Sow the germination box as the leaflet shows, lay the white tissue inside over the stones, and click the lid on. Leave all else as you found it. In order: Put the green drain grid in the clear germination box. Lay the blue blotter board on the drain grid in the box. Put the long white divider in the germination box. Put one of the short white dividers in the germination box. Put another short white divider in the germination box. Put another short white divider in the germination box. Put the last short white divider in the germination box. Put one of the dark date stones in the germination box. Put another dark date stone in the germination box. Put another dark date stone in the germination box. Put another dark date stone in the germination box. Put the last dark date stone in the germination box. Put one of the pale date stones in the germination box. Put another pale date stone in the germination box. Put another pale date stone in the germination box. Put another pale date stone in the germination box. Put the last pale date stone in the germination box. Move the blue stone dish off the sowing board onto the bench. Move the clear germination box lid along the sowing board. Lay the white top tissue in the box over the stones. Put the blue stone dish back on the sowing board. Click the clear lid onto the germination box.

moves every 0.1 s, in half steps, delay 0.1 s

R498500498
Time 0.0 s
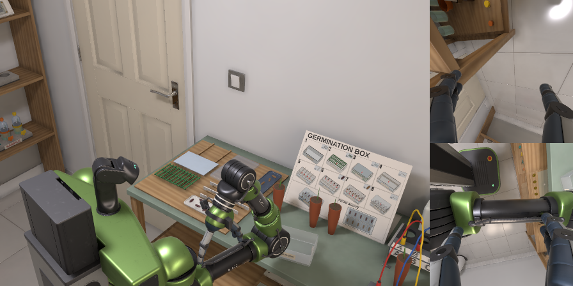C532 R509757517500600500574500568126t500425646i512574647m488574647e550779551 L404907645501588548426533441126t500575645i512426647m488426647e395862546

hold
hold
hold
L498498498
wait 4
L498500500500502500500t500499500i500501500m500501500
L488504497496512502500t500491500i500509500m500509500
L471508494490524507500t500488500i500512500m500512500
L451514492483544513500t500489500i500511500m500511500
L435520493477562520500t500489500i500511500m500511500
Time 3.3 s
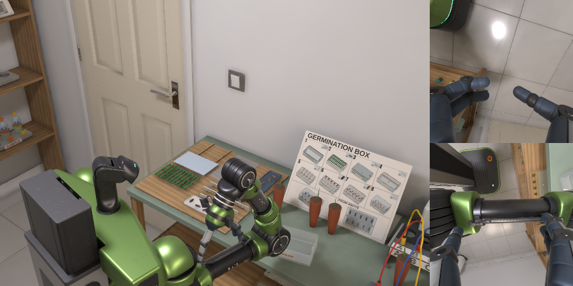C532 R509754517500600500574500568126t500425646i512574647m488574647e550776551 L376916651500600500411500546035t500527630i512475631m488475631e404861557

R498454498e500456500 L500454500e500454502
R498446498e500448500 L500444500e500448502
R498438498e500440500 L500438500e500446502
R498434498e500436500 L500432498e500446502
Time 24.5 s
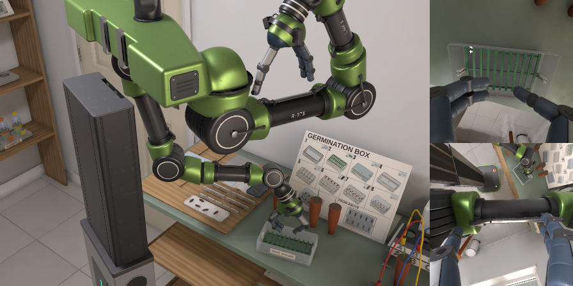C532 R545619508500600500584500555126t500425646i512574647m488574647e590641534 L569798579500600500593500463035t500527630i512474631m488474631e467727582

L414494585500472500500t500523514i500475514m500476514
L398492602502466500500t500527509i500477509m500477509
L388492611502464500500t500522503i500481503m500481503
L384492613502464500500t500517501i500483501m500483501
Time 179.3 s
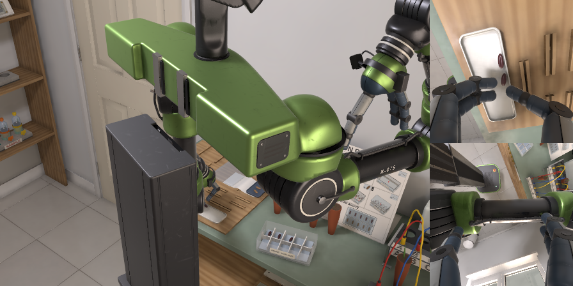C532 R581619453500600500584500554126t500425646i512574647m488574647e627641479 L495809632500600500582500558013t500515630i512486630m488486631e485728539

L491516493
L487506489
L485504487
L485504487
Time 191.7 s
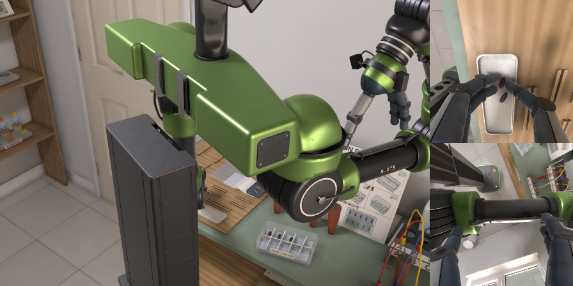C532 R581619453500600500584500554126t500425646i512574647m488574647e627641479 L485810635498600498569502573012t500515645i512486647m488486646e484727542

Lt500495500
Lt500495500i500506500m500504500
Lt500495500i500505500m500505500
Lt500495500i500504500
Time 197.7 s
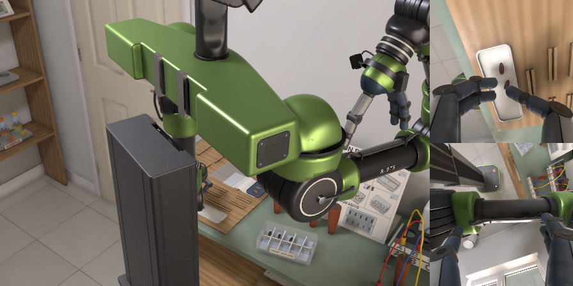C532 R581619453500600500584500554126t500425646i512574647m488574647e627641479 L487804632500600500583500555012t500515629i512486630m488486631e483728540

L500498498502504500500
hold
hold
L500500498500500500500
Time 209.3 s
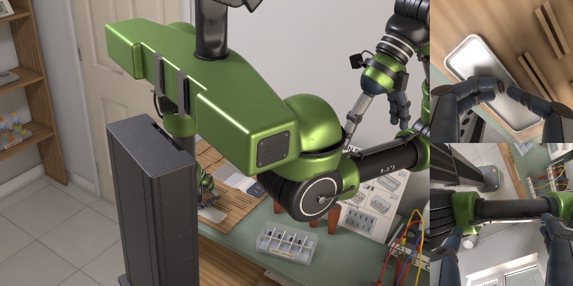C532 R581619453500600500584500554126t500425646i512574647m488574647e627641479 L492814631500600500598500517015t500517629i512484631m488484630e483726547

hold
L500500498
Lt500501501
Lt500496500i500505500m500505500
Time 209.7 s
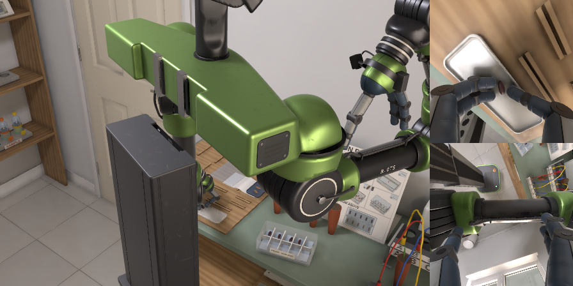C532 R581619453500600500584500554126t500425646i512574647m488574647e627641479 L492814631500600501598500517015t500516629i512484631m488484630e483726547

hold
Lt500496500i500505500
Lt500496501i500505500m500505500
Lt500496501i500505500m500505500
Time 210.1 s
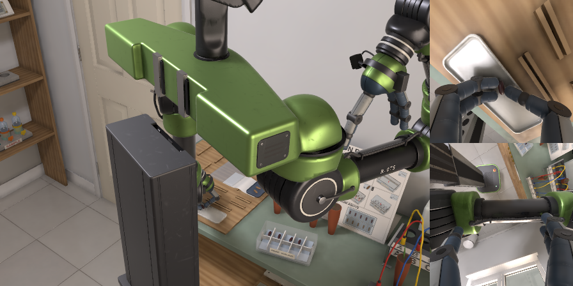C532 R581619453500600500584500554126t500425646i512574647m488574647e627641479 L492815631500600501598500517008t500513629i512488631m488488630e483726548

Lt500496501i500505500m500505500
Lt500500499i500501500m500500499
Lt500499499i500501499m500501499
Lt500499498
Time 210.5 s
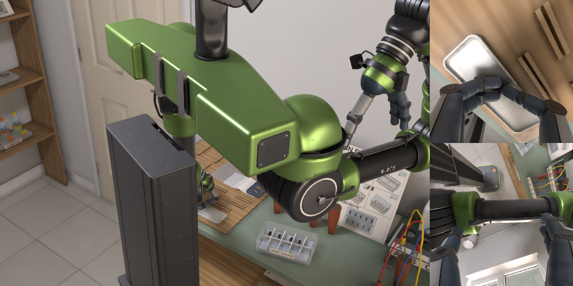C532 R581619453500600500584500554126t500425646i512574647m488574647e627641479 L492814631500600501598500517002t500510630i512491631m488492631e483726547

hold
L500496498
L500490498
L500480498
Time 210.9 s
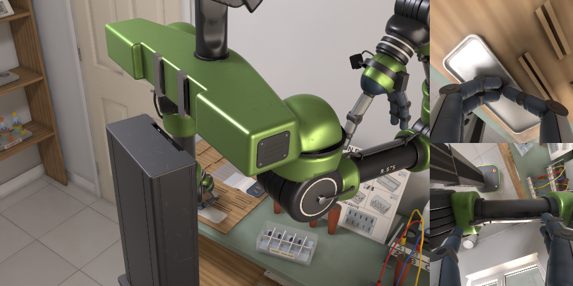C532 R581619453500600500584500554126t500425646i512574647m488574647e627641479 L492814631500600501598500517002t500510628i512491631m488491630e483726547

L498472498t500499500
L498464498i500501499
L498456498
L500460498
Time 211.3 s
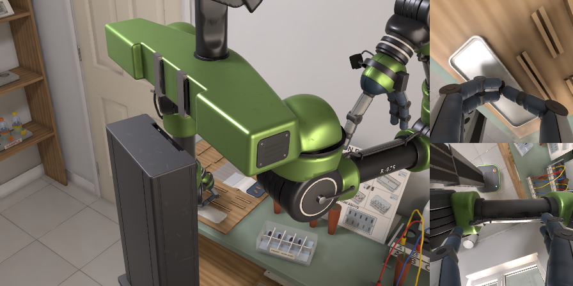C532 R581619453500600500584500554126t500425646i512574647m488574647e627641479 L492810631500600501598500517002t500510629i512491631m488491631e483727545

hold
hold
hold
hold
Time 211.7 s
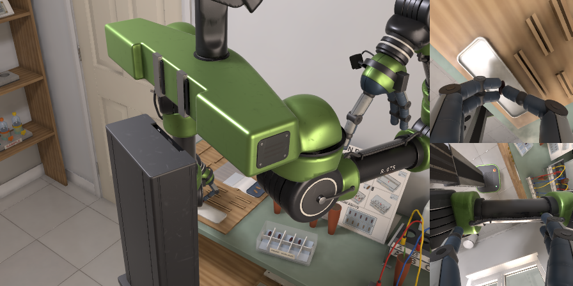C532 R581619453500600500584500554126t500425646i512574647m488574647e627641479 L493806630500600501598500518002t500510629i512491631m488491631e483727544

L515494489498504498500
L536488477498506496500
L567482461498512494500
L592476447497516492500
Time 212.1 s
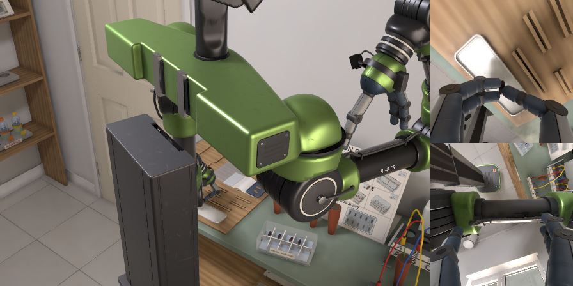C532 R581619453500600500584500554126t500425646i512574647m488574647e627641479 L495805629501600500599499516002t500510629i512491631m488491631e484727543

L613472435497520488500
L625468428495522486500
L629470426495522484500
L631472424495522484500
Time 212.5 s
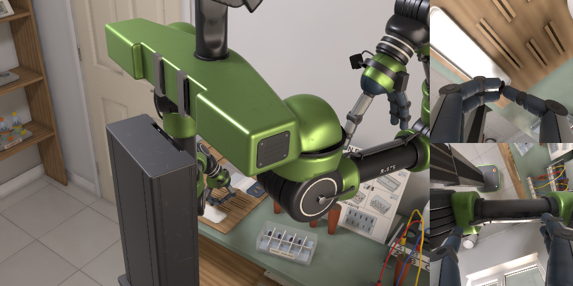C532 R581619453500600500584500554126t500425646i512574647m488574647e627641479 L512801620506600498600495506002t500510629i512491631m488491631e486728536

L631476426497522484500
L633482424497524484500
L633486426497524484500
L633490424497524482500
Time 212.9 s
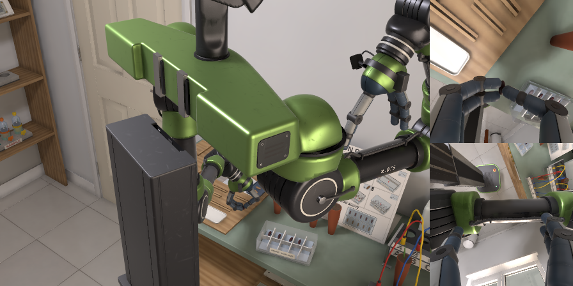C532 R581619453500600500584500554126t500425646i512574647m488574647e627641479 L534797608513599495599487493002t500510629i512491631m488491631e486728530

L633494424499522482500
L633500424499522482500
L635504425499522482500
L633508426499522482500t500499500m500502498
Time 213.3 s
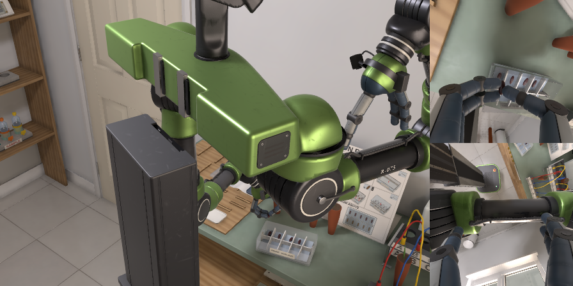C532 R582619453500600500584500554126t500425646i512574647m488574647e627641479 L556796595520598491596479480002t500510629i512491631m488491631e487728530

L627510428501522482500
L619508435501520484500
L596506446501516486500
L571504460499512490500
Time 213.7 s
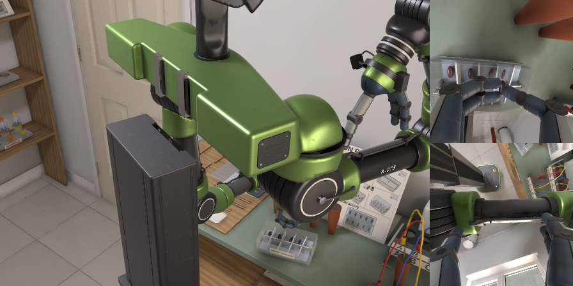C532 R582619453500600500584500554126t500425646i512574647m488574647e627641479 L580798582528595488589470467002t500510629i512491631m488491630e492728534

L540502477499506492500
L519500488
hold
hold
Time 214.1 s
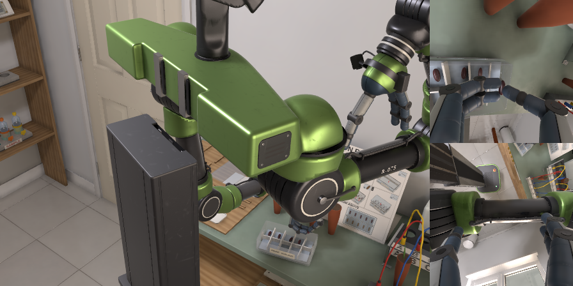C532 R582619453500600500584500554126t500425646i512574647m488574647e627641479 L588798578531594487587466464002t500510629i512491631m488491630e494728535

hold
hold
L498520500
L498542500
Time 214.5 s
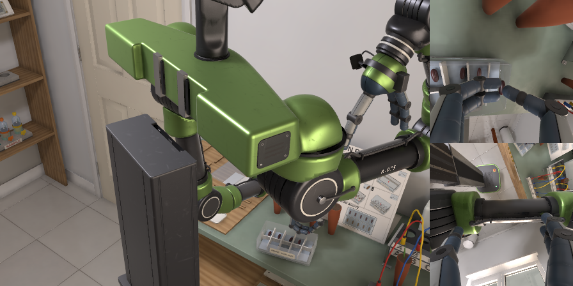C532 R581619453500600500584500554126t500425646i512574647m488574647e627641479 L588798578531594487587466464002t500510629i512491631m488491630e494728535

L498556500
L498552500502500500500
L498534500
hold
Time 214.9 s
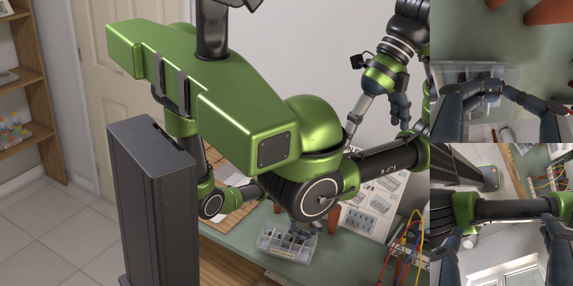C532 R582619453500600500584500554126t500425646i512574647m488574647e627641479 L588806579532594486587466464002t500510629i512491631m488491630e496727537

hold
L498500498
hold
hold
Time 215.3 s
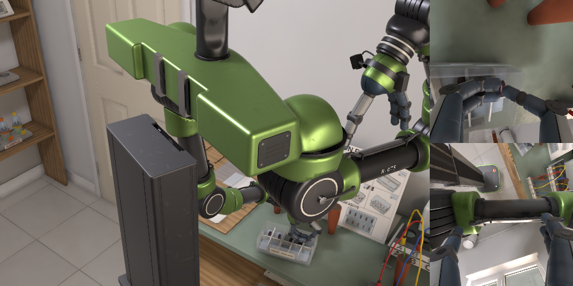C532 R582619453500600500584500554126t500425646i512574647m488574647e627641479 L588808579532594487587466464002t500510629i512491631m488491630e497727538

Lm500501500
Lt500501500i500501500m500501500
Lt500502500i500498500m500498500
Lt500503500i500497500m500497500
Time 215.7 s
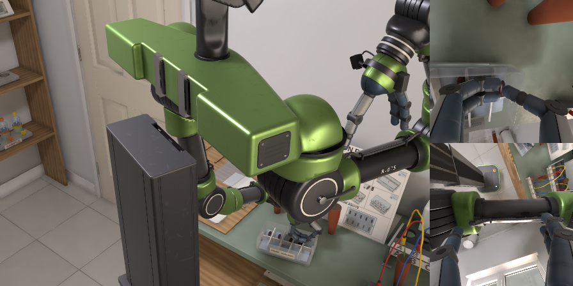C532 R582619453500600500584500554126t500425646i512574647m488574647e627641479 L588808579532594487587466464002t500510629i512491631m488491630e497727538

Lt500504500i500495500m500495500
hold
Li500497500
hold
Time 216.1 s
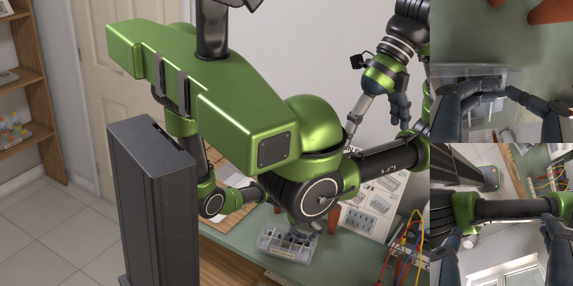C532 R582619453500600500584500554126t500425646i512574647m488574647e627641479 L588808579532594487587466464010t500515629i512487631m488487630e497727538

L498488500m500499500
L498466500
L481448510500498502500
L452440526501492508500
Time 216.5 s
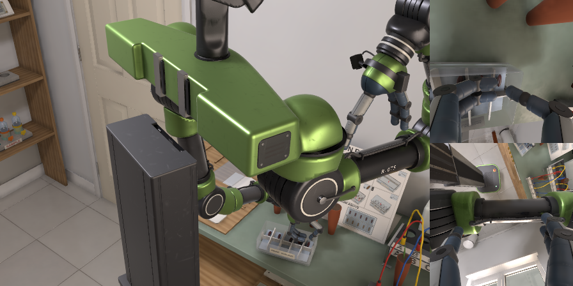C532 R582619453500600500584500554126t500425646i512574647m488574647e627641479 L587806579532594487587466464012t500515629i512486631m488486630e495727536

L415448547499486512500
L386464563499478518500
L369480574500474520500
L362488579502474522500
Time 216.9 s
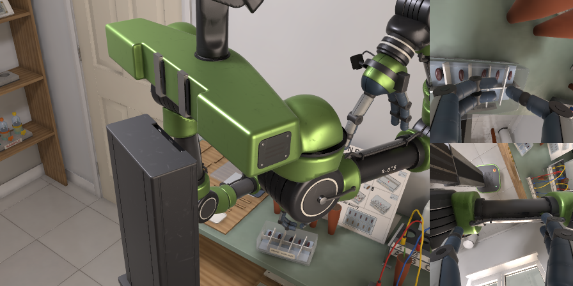C532 R582619453500600500584500554126t500425646i512574647m488574647e627641479 L577798585527596489591471470012t500515629i512486631m488486630e491728533

L362492583502474522500
L369494590502472522500
L380496604504472522500
L393498619504472520500
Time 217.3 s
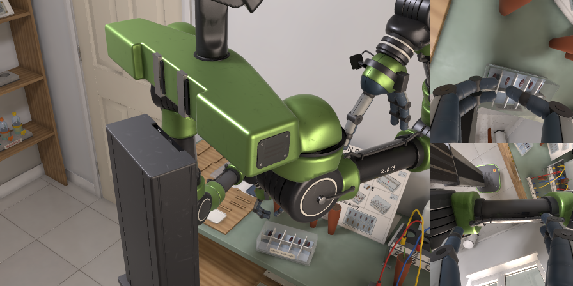C532 R581619453500600500584500554126t500425646i512574647m488574647e627641479 L554797599517598493597482484012t500515629i512486631m488486630e487728531

L412500633506474520500
L433502644505476518500
L453504650505480518500
L473506650505482516500
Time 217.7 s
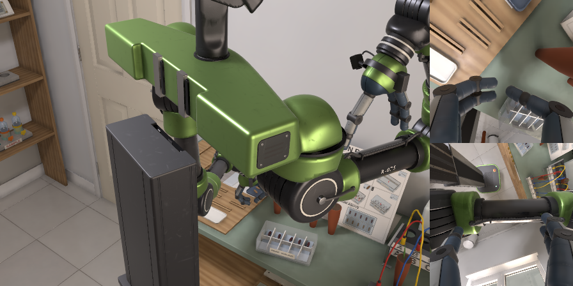C532 R581619453500600500584500554126t500425646i512574647m488574647e627641479 L539797619508600497600492499012t500515629i512486631m488486630e490727541

L490504633505486512500
L498502604505488508500
L501500566504492506500
L500498532
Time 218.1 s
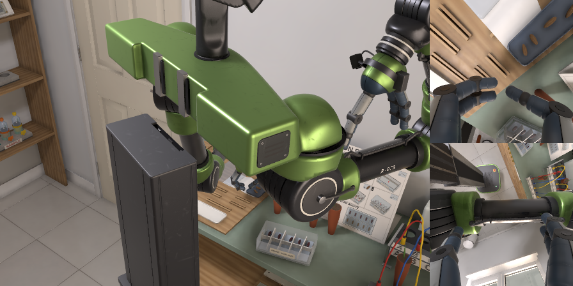C532 R582619453500600500584500554126t500425646i512574647m488574647e627641479 L535798644501600499600499509012t500515629i512486631m488486630e495721563

hold
hold
hold
hold
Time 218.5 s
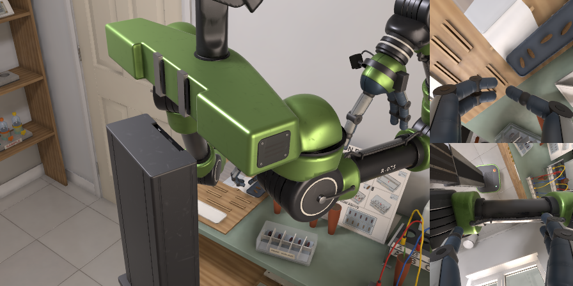C532 R581619453500600500584500554126t500425646i512574647m488574647e627641479 L536798647500600500600500510012t500515629i512486631m488486630e496720564

hold
B499506495
L498498498 B497516486
B496529475
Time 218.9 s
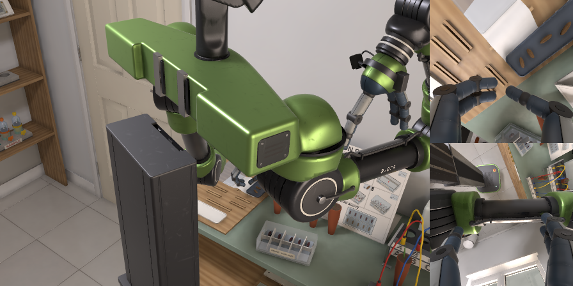C532 R581619453500600500585500553126t500425646i512574647m488574647e625641479 L537798647499600500600501509012t500515629i512486631m488486630e495720566

B495539467
B493548460
B492555455
B492559451
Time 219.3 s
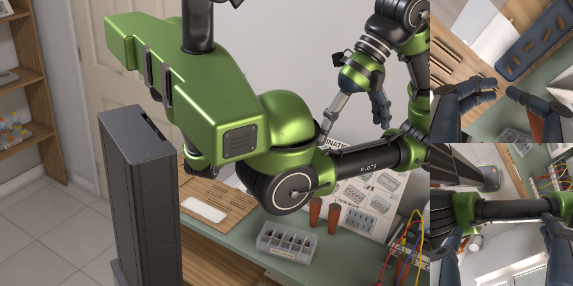C532 R570619456500600500589500546126t500425646i512574647m488574647e617641480 L542798654499600501600501500012t500515629i512486631m488486630e494720576

L500500500 B493559449
B493557451
B494553455
B494547460
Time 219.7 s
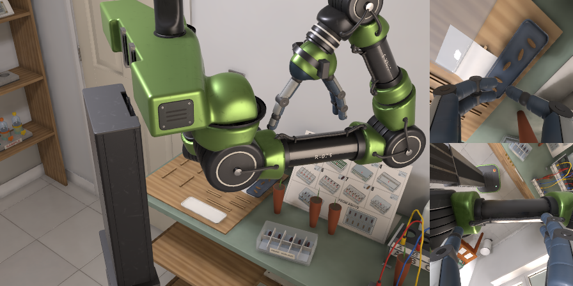C532 R550619467500600500595500532126t500425646i512574647m488574647e602641481 L552798667500600500599500486012t500515629i512486631m488486630e494720596

B495538467
B496527476
B497515487
hold
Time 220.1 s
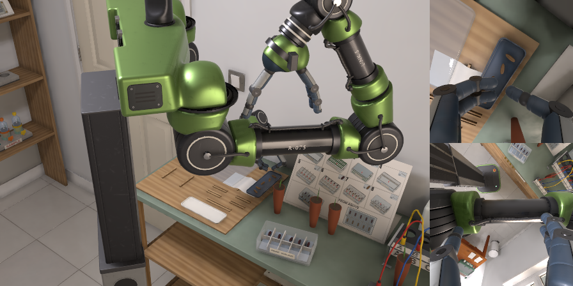C532 R540619476500600500597500523126t500425646i512574647m488574647e592641483 L561799674500600500597500476012t500515629i512486631m488486630e496720608

hold
hold
hold
hold
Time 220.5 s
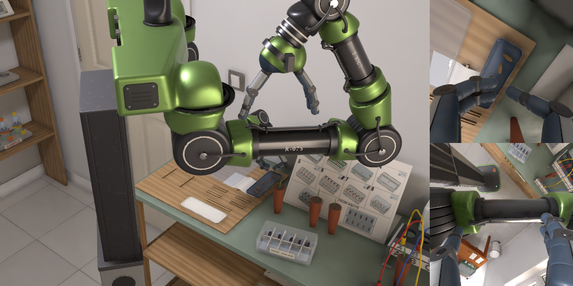C532 R539619474500600500598500522126t500425646i512574647m488574647e591641483 L562798672500600501597501475012t500515629i512486631m488486630e496720609

hold
hold
hold
hold
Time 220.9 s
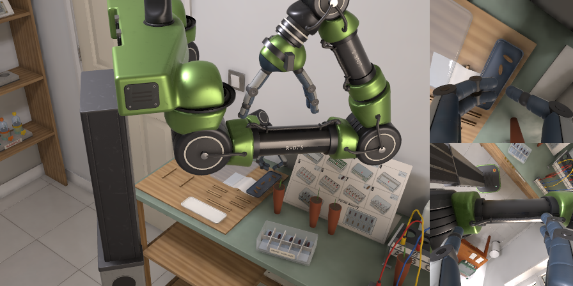C532 R539619476500600500598500522126t500425646i512574647m488574647e591641484 L562798674500600500597500475012t500515629i512486631m488486630e496720609

hold
L498510494500504500500
L496524494500510500500
L496532494500514500500
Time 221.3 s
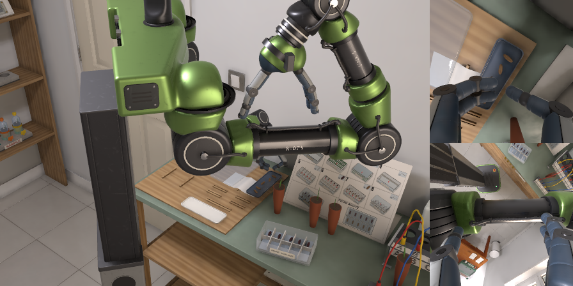C532 R539619475500600500598500522126t500425646i512574647m488574647e591641484 L562798673500600500597500475012t500515629i512486631m488486630e496720609

L496532494500514498500
L496522496
hold
hold
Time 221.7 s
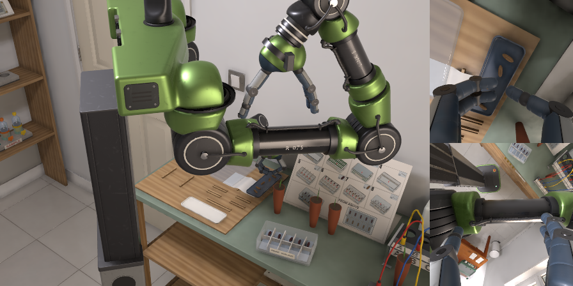C532 R539619475500600500598500522126t500425646i512574647m488574647e591641484 L562804672500600500595500468012t500515629i512486631m488486630e498719611

hold
L500510504500502500500
L501524510500504500500
L501540518500506500500
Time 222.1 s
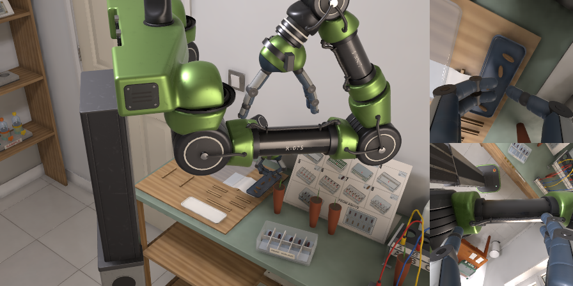C532 R539619475500600500598500522126t500425646i512574647m488574647e591641484 L561805673500600500594500467012t500515629i512486631m488486630e499718613

L502546520500506500500
L501542514
L500532506
L498518500
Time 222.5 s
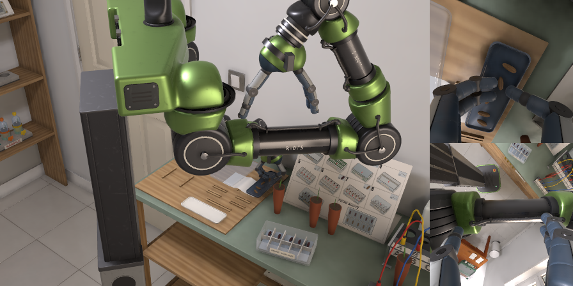C532 R539619475500600500598500522126t500425646i512574647m488574647e591641484 L562812676500600500593500464012t500515629i512486631m488486630e503713620

hold
hold
Lt500501501
hold
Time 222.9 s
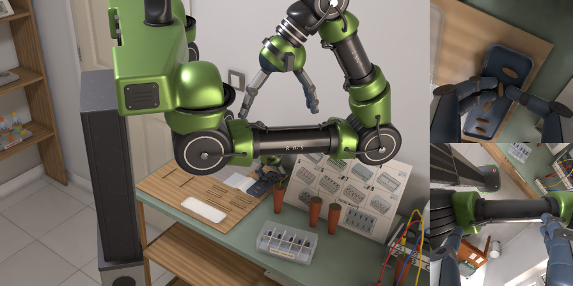C532 R539619475500600500598500522126t500425646i512574647m488574647e591641484 L562814676500600500593500464012t500515629i512486631m488486630e504711623

hold
Lt500496501i500505500m500505500
hold
Lt500496501i500505500m500505500
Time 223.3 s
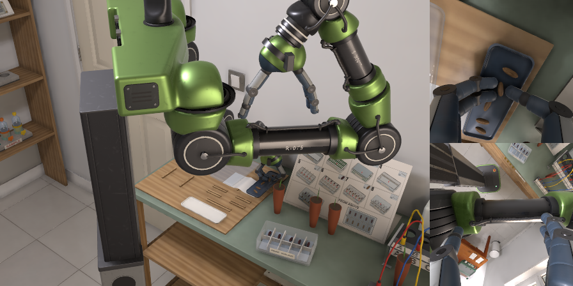C532 R539619475500600500598500522126t500425646i512574647m488574647e591641484 L562814676500600500593500464011t500514629i512486631m488486630e504711623

Lt500496500i500505500m500505500
Lt500495500i500505500m500505500
Lt500499500i500501500m500501500
Lt500499499i500501499m500501499
